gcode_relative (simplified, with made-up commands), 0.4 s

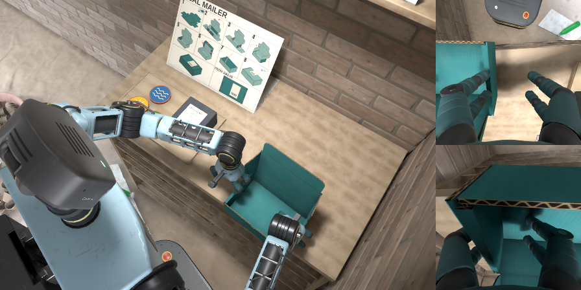R 488 -197 828, 38 2 -92, -22 97 -7, 52, tips 19 -35 131, 19 33 131, -19 33 131, -19 -34 131. L 422 38 886, 0 0 -100, -20 98 0, 59, tips 19 38 131, 19 -38 131, -19 -38 131, -19 38 131. Base. Camera 117 -311 1989, 28 38 -88, 79 -61 -1

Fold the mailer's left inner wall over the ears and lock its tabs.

T1 G91 G1 X-0.4 Y0.0 Z0.3 A0.0 B0.0 C0.0 S55.1
T1 M100 (index) 0.0 0.0 -0.9
T2 G91 G1 X-0.4 Y0.8 Z-11.7 A0.0 B0.0 C0.0 S59.8
